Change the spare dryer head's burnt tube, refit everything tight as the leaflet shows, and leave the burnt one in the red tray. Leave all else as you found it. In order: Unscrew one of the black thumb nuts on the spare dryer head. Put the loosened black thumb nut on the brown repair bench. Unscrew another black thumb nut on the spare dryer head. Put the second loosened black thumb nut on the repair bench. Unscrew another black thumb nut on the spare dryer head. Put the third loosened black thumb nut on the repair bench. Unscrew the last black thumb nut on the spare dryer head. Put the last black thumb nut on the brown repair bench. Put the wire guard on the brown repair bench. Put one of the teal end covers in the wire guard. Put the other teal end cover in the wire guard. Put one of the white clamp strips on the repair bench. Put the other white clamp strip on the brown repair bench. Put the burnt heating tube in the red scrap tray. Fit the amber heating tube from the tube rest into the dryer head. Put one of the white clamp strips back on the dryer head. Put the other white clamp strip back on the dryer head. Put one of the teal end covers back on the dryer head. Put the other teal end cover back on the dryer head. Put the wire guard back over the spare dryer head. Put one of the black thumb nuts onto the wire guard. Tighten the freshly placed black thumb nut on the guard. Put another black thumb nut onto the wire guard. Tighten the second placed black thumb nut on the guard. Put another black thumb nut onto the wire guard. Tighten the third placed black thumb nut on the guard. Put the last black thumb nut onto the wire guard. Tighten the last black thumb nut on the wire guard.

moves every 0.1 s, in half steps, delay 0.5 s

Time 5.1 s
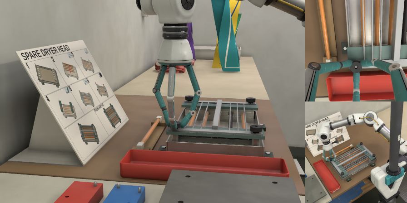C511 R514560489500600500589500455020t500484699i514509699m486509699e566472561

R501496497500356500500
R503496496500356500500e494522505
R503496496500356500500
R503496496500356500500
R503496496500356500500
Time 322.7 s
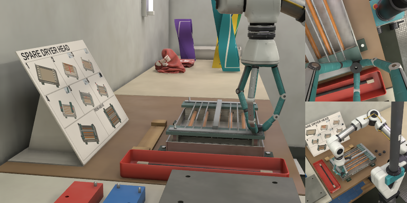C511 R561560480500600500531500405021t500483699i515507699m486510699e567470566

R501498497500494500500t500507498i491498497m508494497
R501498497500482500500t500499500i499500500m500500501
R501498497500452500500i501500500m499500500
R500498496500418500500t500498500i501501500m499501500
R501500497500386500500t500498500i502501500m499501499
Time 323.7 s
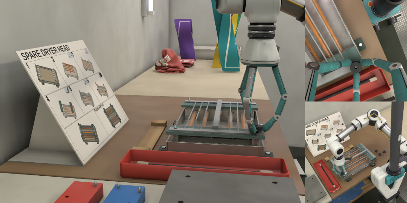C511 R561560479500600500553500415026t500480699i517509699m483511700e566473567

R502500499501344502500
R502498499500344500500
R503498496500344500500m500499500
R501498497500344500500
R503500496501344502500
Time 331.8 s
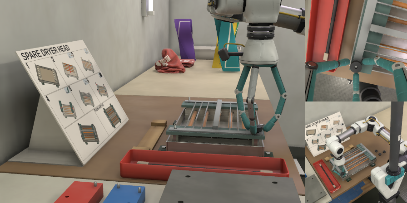C511 R561560480501600500527500596034t500477699i520512700m480512700e560490568

R501498497500344500500
R502500499500344500500
R501500497500344500500
R502498499500346500500
R503498496500346500500
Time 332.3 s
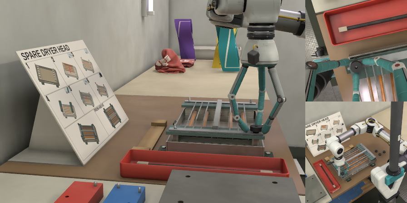C511 R561560479500600500425500566034t500477699i520512700m480512700e559494568

R503498496500344500500
R503498496500344500500
R502498499500370500500
R501500497500418500500
hold
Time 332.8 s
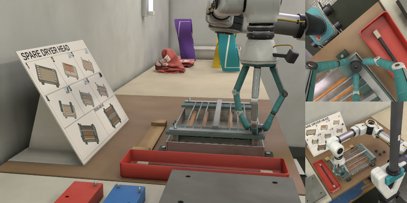C511 R561560479500600500408500462034t500477699i520512700m480512700e559498568

hold
hold
hold
R502498499501502502500t500502500i498498500m503498500
R502498499501506502500t500504500i496497500m505497500
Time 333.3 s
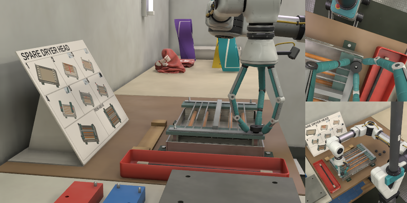C511 R561560479501600500463500407034t500477699i520512700m480512700e559501567

R502498499500514500500t500504500i496497500
R502498499500524500500t500504500i496498500m505497500
R501500497500548500500t500504500i496498500m505497500
R503500496500576500500t500501500i498499499m502499499
R503500496500608500500t500505498i491496497m507495497
R503500496500632500500t500511496i485493494m514491494
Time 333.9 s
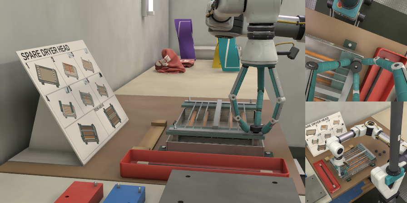C511 R561560479500600500462500407027t500480699i518510700m483510700e559500567

R502498499500646500500t500513495i482492493m518487492
R502498499500652500500t500510497i485495495m515488494e503480505
R502498499500654500500t500511497i483494495m516487493
R502498499500656500500i482494494m517486493
R502498499500656500500
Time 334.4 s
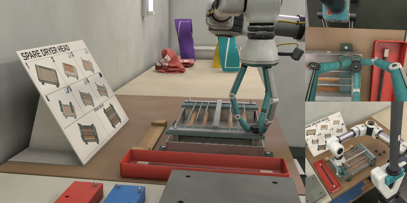C511 R561560479500600500423500436023t500482699i516507699m485510700e559499567

R502498499500656500500i482495494
R502498499500656500500
R502498499500656500500
R502498499500656500500
R504498498500656500500
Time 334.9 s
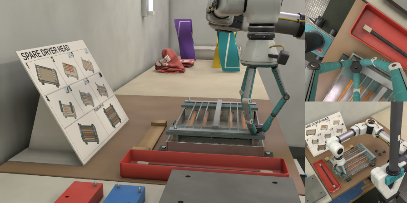C511 R561560479500600500408500539021t500483699i515507699m486510699e559495568

R504498498500656500500t500512496i482496494m516486493
R503498496500656500500
R503498496500656500500e507470501
R504498498500656500500
R503498496500656500500
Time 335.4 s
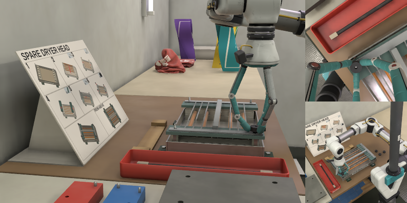C511 R560560479500600500495500600021t500483699i515507699m486509699e560491568

R503498496500656500500t500509497i484497495m513487494
R503498496500656500500t500511496i482497494m515486493
R503498496500656500500i481496494m516485493
R501498497500656500500t500512496i481497494
R501498497500656500500t500510497i484499495m513487494e516456492
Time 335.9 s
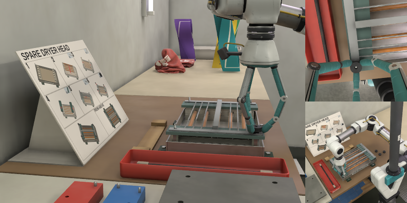C511 R561560480500600500588500548021t500483699i515507699m486509699e562484568

R501498497500656500500t500511497i481499494m514486493
R501498497500648500500t500512497i480499494m515484493
R501498497500608500500t500511497i479501494m514481492
Ri478502494m512480493
Rt500512496i480500494m509478493
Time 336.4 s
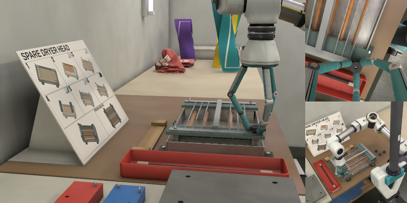C511 R561561479500600500582500443021t500483698i515507699m486509699e564477568

R502498499500508500500
hold
hold
hold
hold
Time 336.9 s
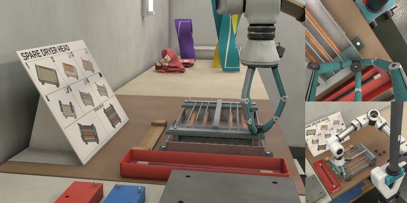C511 R561561479500600500517500401021t500482699i515507699m490512699e567471566

Rt500506498i490500497m506491497
Rt500499500i500499500m501500500
Ri501500500m499500500
Rt500498500i501501500m498500500
Rt500498500i501502500m497500500
Rt500497500i502502500m497500500
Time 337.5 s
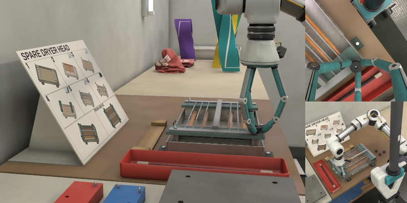C511 R561561479500600500516500401022t500482699i516508699m490513699e567471566

Rt500498500m497500500
Rt500500499
Rt500500501i502501500m496500500
Rt500499501i501501500m495499500
R502486499500496500500i501502500m496498500
R502466499500488500500t500499500
R504442516500474500500m499499500
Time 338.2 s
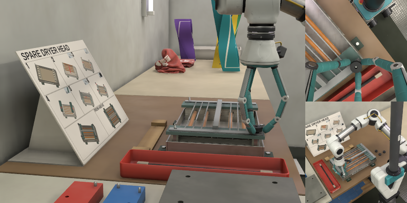C511 R561560479500600500515500401030t500478698i519510699m485514699e567470566

R509426545500456500500
R515432582500438500500
R520452618500426500500
R525478640502420499500
R526496651502418499500
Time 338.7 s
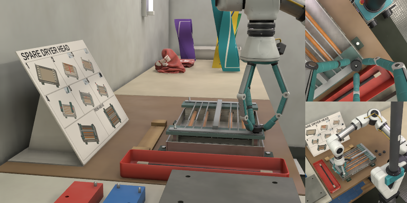C511 R561556480500600500521500402034t500477699i520512699m480512699e567469568

R527506653502418499500
R527510653502418499500
R527512650503418501500
R527512650503418501500
R527512650503418501500
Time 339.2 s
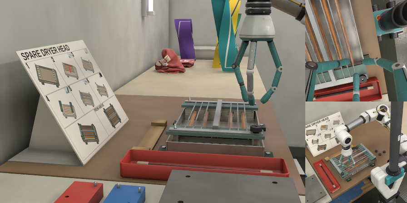C511 R564547503500600499566500425034t500477699i520512699m480512699e572471592

R526512651502416499500e608558631
R526512651502416499500
R526512651502416499500
R527516648503418501500
R525524640503422501500
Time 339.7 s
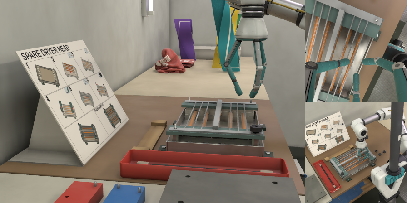C511 R569550539499600499598500480034t500477699i520512699m480512699e586482623

R524538625503426501500e629550564
R520556604504430498500
R515568578502438499500
R509574547502450499500
R506562524503464501500
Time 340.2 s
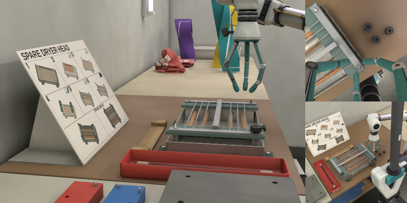C511 R573554568499600499594501533034t500477699i520512699m480512699e612495647

R504538507
hold
hold
hold
hold
